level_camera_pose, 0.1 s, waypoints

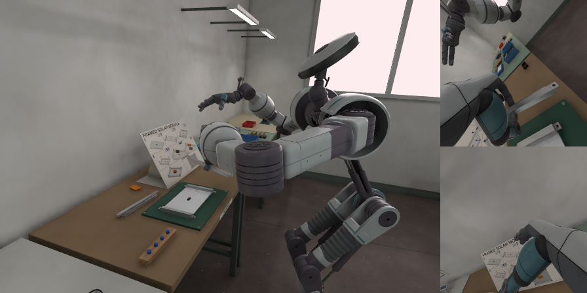R -44 220 1415, -49 43 -76, -81 9 58, 119, tips 21 -14 152, 30 130 154, 6 130 155. L -40 469 1126, -30 94 14, -25 7 -97, 6, tips 24 -39 133, 27 -75 135, 9 -55 78. Camera 1385, 1 30 95, 100 -4 0
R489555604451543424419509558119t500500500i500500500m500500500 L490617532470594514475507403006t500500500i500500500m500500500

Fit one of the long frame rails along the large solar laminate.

L490617527470594514490512401000t501492497i501508496
